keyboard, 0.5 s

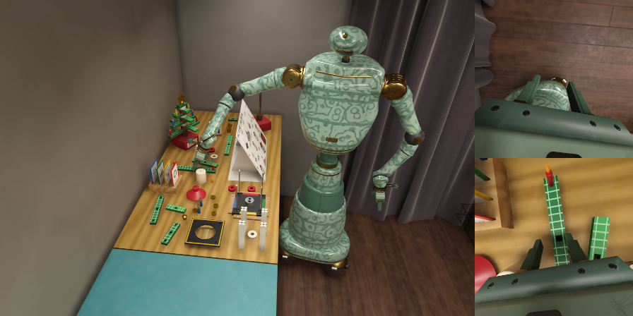R -241 1135 1583, -42 91 3, 8 1 100, 46. L 843 1374 1522, 20 98 -1, -27 4 -96, 54. Base. Camera 1954, 0 56 83, 100 0 0

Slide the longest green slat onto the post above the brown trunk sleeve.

R> d1 w9
